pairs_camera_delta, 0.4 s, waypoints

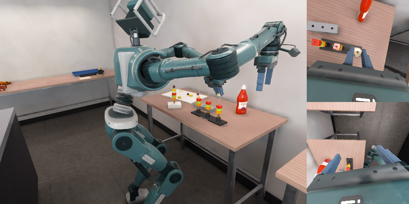R 456 -72 743, 5 94 34, -69 28 -66, 110. L 382 -54 1040, 47 70 53, 52 26 -81, 22. Base. Camera 518, -6 -94 -34

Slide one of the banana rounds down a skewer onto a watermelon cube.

R: position x=+0 y=+0 z=+0 | L: position x=+6 y=+13 z=+8 rotation rx=+0.1 ry=+0.1 rz=-0.1 grip=-1 | base forward=+0 left=+0 turn_left=+0.0
